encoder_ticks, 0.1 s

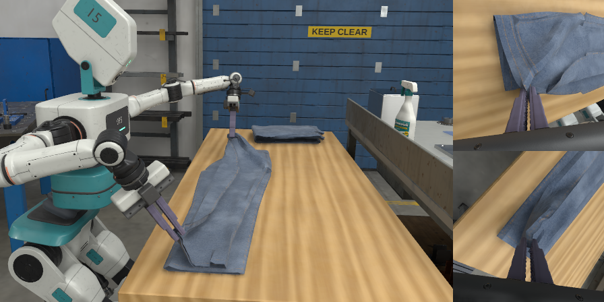R joints 97 98 -84 107 -73 73 -118, 431 -438 86, 43 32 -84, 67 52 54, 8. L joints 109 61 -104 39 -65 107 -18, 474 542 98, 0 -38 -93, 2 -93 38, 6. Torso joints 216. Base. Camera 629 -1309 517, -9 96 -26, 99 10 1
3154,3160,1087,3269,1222,2883,704,8,3292,2744,859,2488,1309,3261,1848,6,216,0,0,2048

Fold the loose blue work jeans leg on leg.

3148,3179,1081,3283,1229,2869,694,6,3296,2743,860,2487,1307,3265,1849,6,216,0,0,2048
